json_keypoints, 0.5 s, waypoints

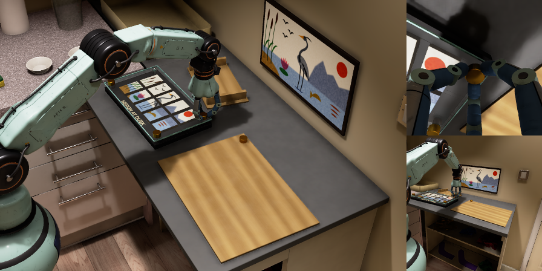R 601 215 51, -1 0 -100, 19 -98 0, 19, tips 0 -17 146, 16 8 146, -15 9 146. Base. Camera 72 -1130 1171, 28 71 -64, 93 -37 0
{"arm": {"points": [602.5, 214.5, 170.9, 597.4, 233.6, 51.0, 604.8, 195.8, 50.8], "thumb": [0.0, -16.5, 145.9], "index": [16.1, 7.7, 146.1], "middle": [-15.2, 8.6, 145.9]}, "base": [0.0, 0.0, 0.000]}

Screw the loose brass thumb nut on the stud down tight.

{"arm": {"points": [603.3, 213.9, 170.9, 597.4, 238.1, 51.0, 606.4, 190.2, 50.8], "thumb": [0.0, -22.5, 145.7], "index": [20.1, 10.3, 146.4], "middle": [-19.4, 10.5, 146.3]}, "base": [0.1, 0.2, 0.000]}
